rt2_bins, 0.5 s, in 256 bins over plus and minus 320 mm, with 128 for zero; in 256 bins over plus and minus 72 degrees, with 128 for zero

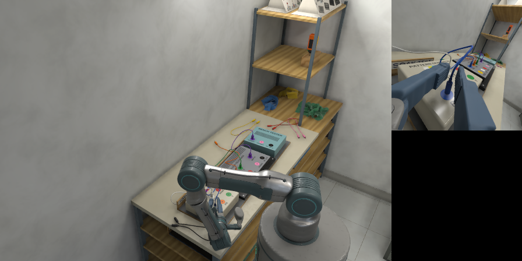R 403 -205 122, 31 -95 -6, -95 -32 1, 17. Base. Camera 125 947 1325, 26 -79 -55, -95 -31 -2

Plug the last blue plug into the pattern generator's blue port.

0 131 129 129 129 128 127 255 128 128 128
